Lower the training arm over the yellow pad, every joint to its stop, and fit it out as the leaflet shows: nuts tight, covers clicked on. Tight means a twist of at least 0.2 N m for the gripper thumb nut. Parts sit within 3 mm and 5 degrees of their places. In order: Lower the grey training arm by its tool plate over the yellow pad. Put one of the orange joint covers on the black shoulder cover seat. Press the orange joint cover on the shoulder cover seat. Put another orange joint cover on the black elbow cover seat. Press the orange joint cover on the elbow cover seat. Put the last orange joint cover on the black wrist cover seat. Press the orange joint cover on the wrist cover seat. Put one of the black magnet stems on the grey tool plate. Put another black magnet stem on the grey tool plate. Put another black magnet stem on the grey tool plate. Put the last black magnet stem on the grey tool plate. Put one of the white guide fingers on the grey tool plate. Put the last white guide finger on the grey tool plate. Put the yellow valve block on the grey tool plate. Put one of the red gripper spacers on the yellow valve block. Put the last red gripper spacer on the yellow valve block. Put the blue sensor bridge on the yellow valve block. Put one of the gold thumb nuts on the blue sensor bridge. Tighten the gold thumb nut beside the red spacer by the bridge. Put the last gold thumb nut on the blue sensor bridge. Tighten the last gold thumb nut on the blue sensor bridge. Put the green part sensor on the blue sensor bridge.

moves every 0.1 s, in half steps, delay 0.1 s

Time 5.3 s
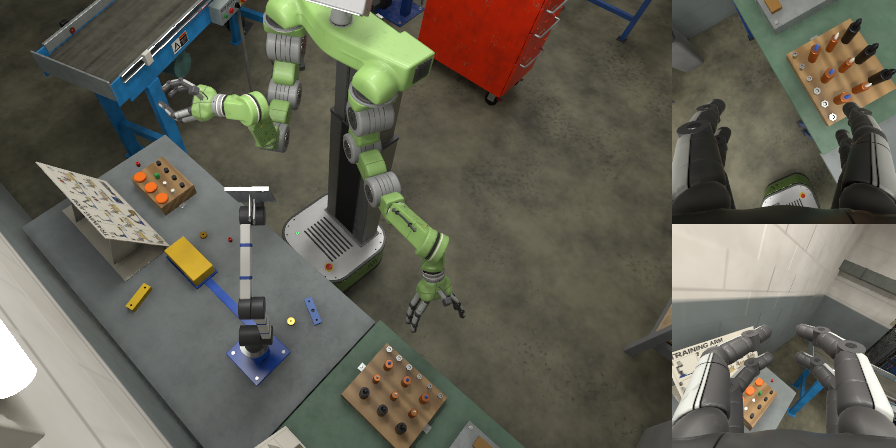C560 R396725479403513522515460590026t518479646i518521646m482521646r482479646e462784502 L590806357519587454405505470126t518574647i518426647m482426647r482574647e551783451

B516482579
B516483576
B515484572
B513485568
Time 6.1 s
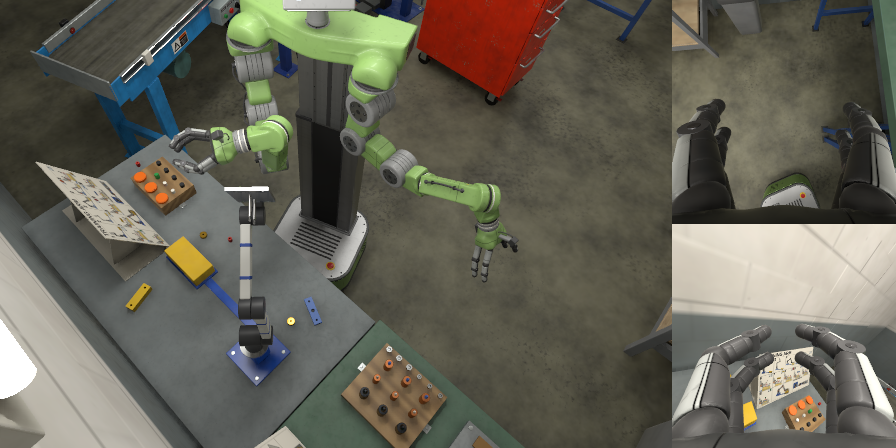C560 R412725432403513479475460588026t518479646i518521646m482521646r482479646e463784480 L639806403537587466426505433126t518574647i518426647m482426647r482574647e565783472

B507491535
B505494527
B503496518
B501498509
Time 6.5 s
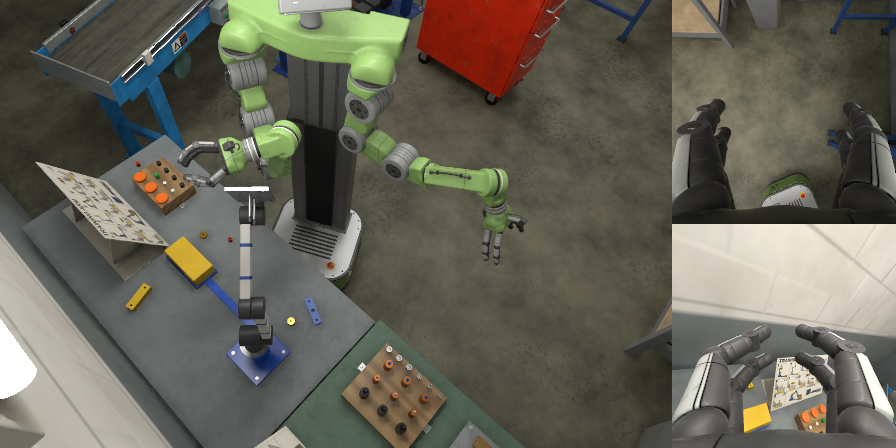C560 R419725421406513469466460585026t518479646i518521646m482521646r482479646e464784475 L648806417540587470434505425126t518574647i518426647m482426647r482574647e567783478

hold
R498498504
hold
hold
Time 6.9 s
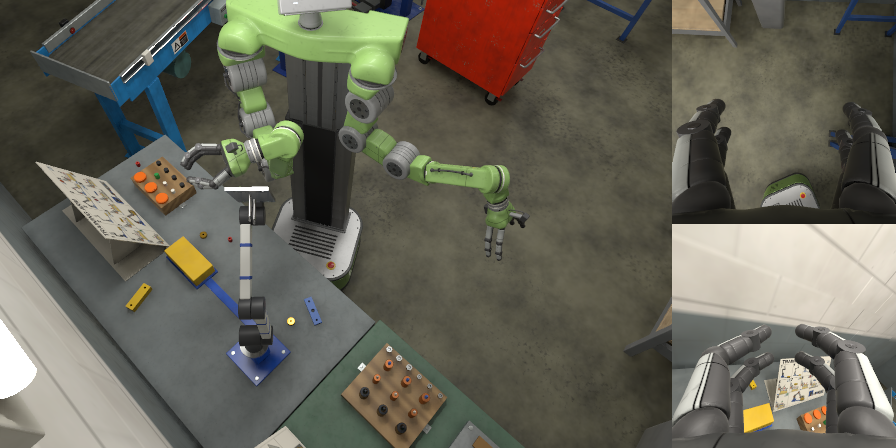C560 R421725420407513467465460585026t518479646i518521646m482521646r482479646e465784474 L650806420541587471435505424126t518574647i518426647m482426647r482574647e567783479

R500498504
R521492514
R548486524
R577478531
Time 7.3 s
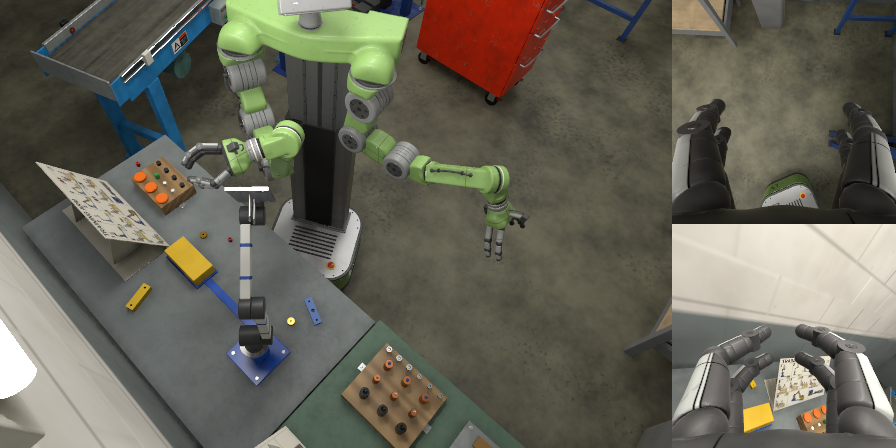C560 R422724420407513467465460584026t518479646i518521646m482521646r482479646e466783475 L649806419541587471435505424126t518574647i518426647m482426647r482574647e567783479

R598474533500502500500
R605472524
R606472514
R604472500500502500500
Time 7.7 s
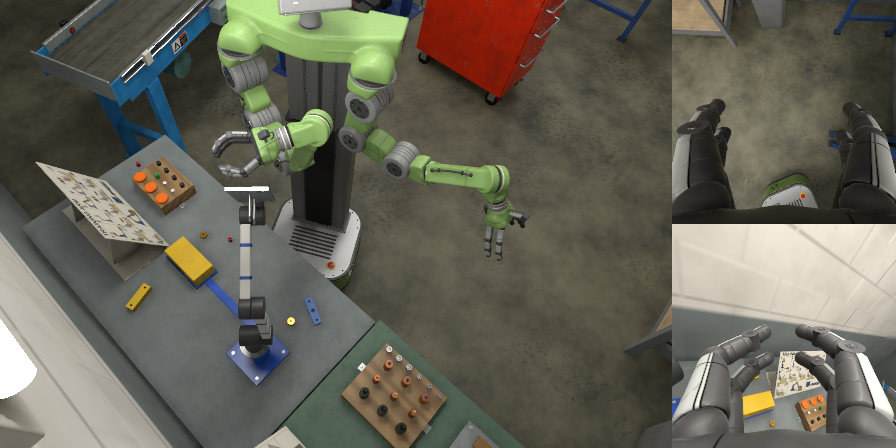C560 R442719426406513467465460585026t518479646i518521646m482521646r482479646e479778477 L650806420541587471435505424126t518574647i518426647m482426647r482574647e567783479

R603474486
R600474472
R595474461500502500500
R593476447
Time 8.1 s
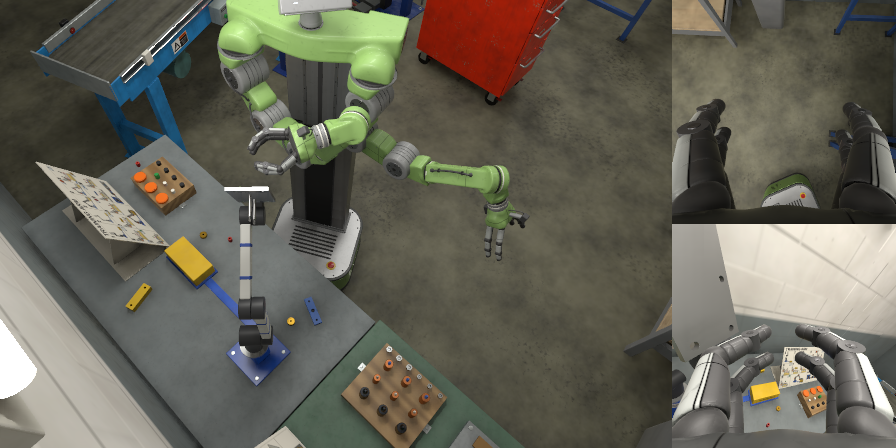C560 R465713423406513469466460585026t518479646i518521646m482521646r482479646e491766477 L650806419541587471435505424126t518574647i518426647m482426647r482574647e567783479

R588478437
R574480435
R554484437
R519490450
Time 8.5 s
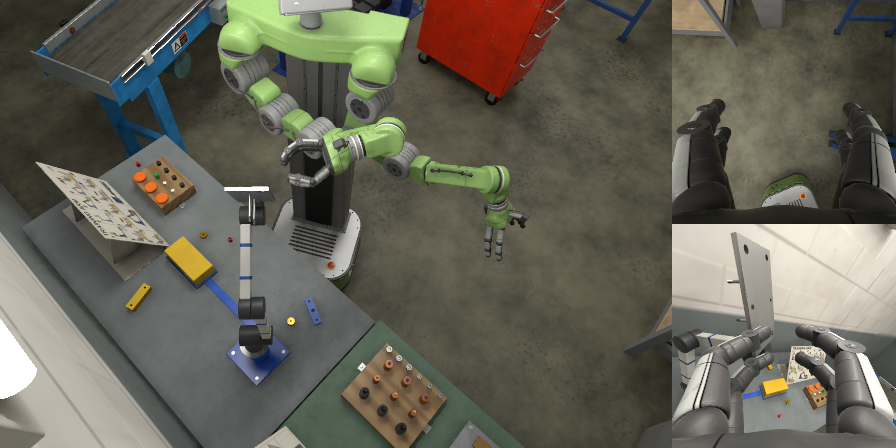C560 R485709410405513470468460586026t518479646i518521646m482521646r482479646e500747472 L650806419541587471435505424126t518574647i518426647m482426647r482574647e567783479

R487498465
R466502479
R461504488
R471504495500500500500
